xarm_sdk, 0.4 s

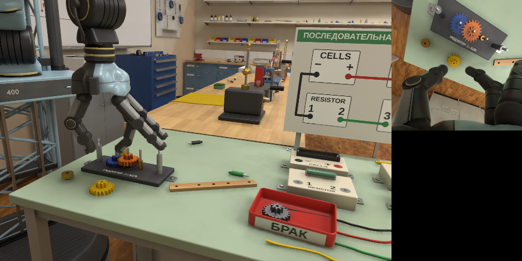R 697 -55 927, -1 1 -100, 71 71 0, 40, tips 0 -33 176, 30 124 157, 0 30 178, -30 122 159. Camera 1235 -385 1148, -62 73 -29, 76 65 3
arm.set_servo_cartesian([697.4, -54.6, 926.9, -179.8, -0.7, 135.1])
arm.set_gripper_position(224)
arm.move_thumb(0.0, -32.9, 175.8)
arm.move_index(30.3, 124.2, 157.5)
arm.move_middle(0.0, 30.5, 177.9)
arm.move_ring(-30.3, 122.2, 159.3)

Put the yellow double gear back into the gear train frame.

arm.set_servo_cartesian([703.8, -70.1, 882.1, -179.7, -0.1, 112.4])
arm.move_thumb(0.0, -33.1, 175.8)
arm.move_index(30.3, 124.7, 157.2)
arm.move_middle(0.0, 30.3, 178.0)
arm.move_ring(-30.3, 125.1, 156.5)
